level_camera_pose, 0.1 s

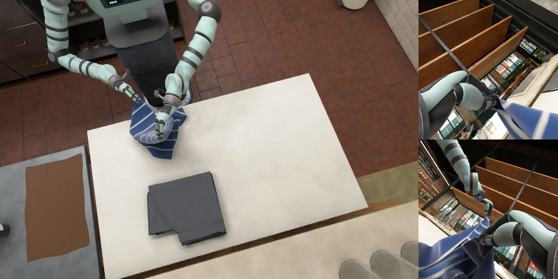R -353 953 470, 66 49 -57, 28 -86 -42, 0, tips 12 36 105, 18 43 106, 4 43 106. L -210 824 260, -19 64 -75, 15 77 62, 0, tips 13 -36 104, 18 -42 105, 3 -37 104. Base. Camera 1943, -4 96 28, 100 4 0
R412738367566549443528414458000t500500500i500500500m500500500 L448706315481564425515577562000t500500500i500500500m500500500 B500500500

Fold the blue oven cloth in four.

R412730367567553449527418450000t505536480i497475486m500487492 L452701317480562424515578561000t504467480i496524486m501509494
